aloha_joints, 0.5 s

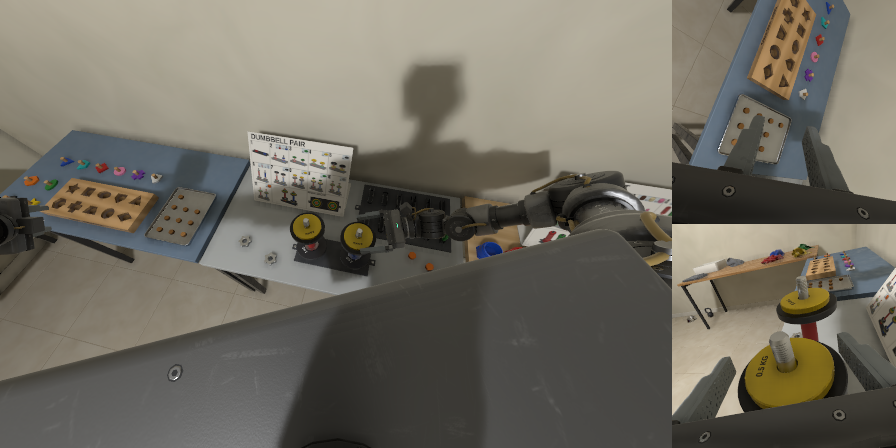R joints 45 55 -107 100 14 29 -138, 387 -167 231, 19 96 -22, 98 -19 -1, 104. L joints 79 83 -92 106 -41 -34 1, 539 609 392, 65 28 -71, 76 -25 60, 40. Torso joints 930. Base. Head -14 62. Camera 113 -15 861, 46 -11 -88, -24 -97 0
[1.375, 1.456, -1.604, 1.850, -0.719, -0.597, 0.009, 0.36, 0.786, 0.966, -1.869, 1.740, 0.244, 0.513, -2.400, 0.95, 0.930, 0.000, 0.000, 0.000, -0.241, 1.080]

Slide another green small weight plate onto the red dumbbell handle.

[1.376, 1.456, -1.604, 1.849, -0.720, -0.597, 0.009, 0.36, 1.003, 1.192, -1.902, 1.960, -0.069, 0.262, -2.373, 0.78, 0.930, 0.000, 0.000, 0.000, -0.240, 1.080]
